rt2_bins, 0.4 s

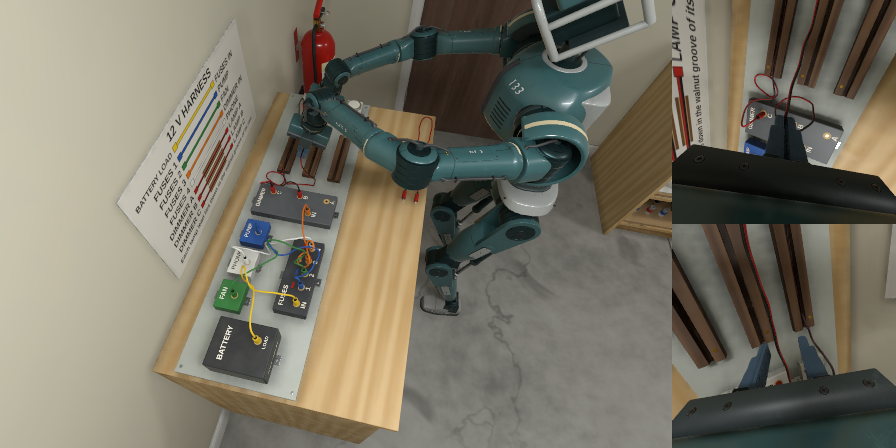R 657 -47 91, 35 1 -94, 94 -1 35, 40. L 639 178 171, 29 0 -96, -96 0 -29, 3. Base. Camera 382 910 1019, 11 -52 -85, -98 -22 1

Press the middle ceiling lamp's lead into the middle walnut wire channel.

0 123 126 129 128 128 128 207 128 128 128 128 128 128 255 128 128 128
